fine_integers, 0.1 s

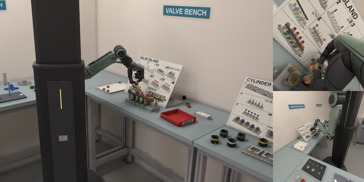R 121 -484 128, -17 -14 -98, 54 -84 3, 9, tips 23 36 128, 24 75 130, 8 54 76, -13 51 68. Base. Camera -1638 -73 666, 93 -21 -31, -22 -98 3
12071,-48382,12788,29121,8486,-3074,915,2275,3605,12827,2407,7463,13036,833,5397,7566,-1349,5075,6772,0,0,0

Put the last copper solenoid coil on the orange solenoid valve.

7292,-50542,13852,29567,6960,-3286,0,2291,4023,12594,2498,6882,12794,832,5347,7642,-1347,5079,6764,0,2,1
